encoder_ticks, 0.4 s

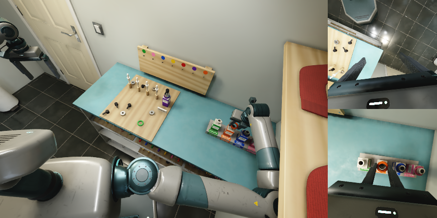R joints 101 112 -90 105 -98 85 25, 329 -767 147, 24 -15 -96, -54 -84 0, 41. L joints 117 41 -102 86 -70 98 -136, 640 288 307, 0 0 -100, 0 100 0, 128. Torso joints 705. Base. Camera -26 -279 894, 56 -9 -82, -11 -99 4
3194,3326,1025,3238,928,3018,2327,41,3383,2519,886,3030,1250,3158,502,128,705,0,0,2048

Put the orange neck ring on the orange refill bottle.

3193,3327,1022,3239,927,3015,2328,31,3383,2520,886,3031,1250,3158,502,128,705,0,0,2048
